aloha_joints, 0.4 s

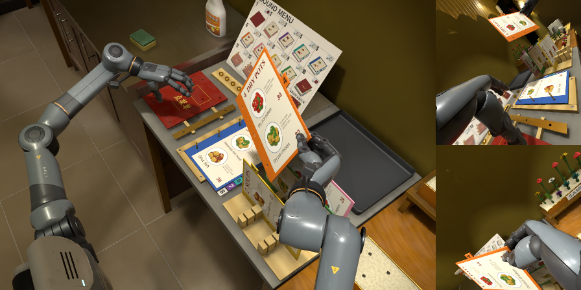R joints 105 66 -62 80 -75 45 -79, 616 13 426, 20 97 -15, 94 -23 -24, 0, tips 16 41 123, 24 54 124, 6 54 125, -13 54 120. L joints 6 99 -8 62 -17 71 101, 536 530 145, 37 -32 -87, -65 58 -49, 96, tips 17 13 122, 29 -106 123, 6 -107 125, -18 -107 121. Torso joints 450. Base. Camera 222 -327 1042, 30 53 -79, 87 -49 -1
[0.102, 1.736, -0.142, 1.085, -0.288, 1.239, 1.760, 1.00, 0.017, 0.013, 0.122, 0.029, -0.106, 0.123, 0.006, -0.107, 0.125, -0.018, -0.107, 0.121, 1.840, 1.145, -1.079, 1.397, -1.310, 0.778, -1.374, 0.00, 0.016, 0.041, 0.123, 0.024, 0.054, 0.124, 0.006, 0.054, 0.125, -0.013, 0.054, 0.120, 0.450, 0.000, 0.000, 0.000]

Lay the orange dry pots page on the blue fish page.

[0.100, 1.736, -0.140, 1.085, -0.287, 1.240, 1.760, 1.00, 0.017, 0.013, 0.122, 0.029, -0.106, 0.123, 0.006, -0.107, 0.125, -0.018, -0.107, 0.121, 2.088, 0.950, -1.275, 1.405, -1.598, 0.787, -0.532, 0.00, 0.023, 0.080, 0.101, 0.022, 0.033, 0.114, 0.006, 0.039, 0.117, -0.013, 0.051, 0.119, 0.450, 0.000, 0.000, 0.000]
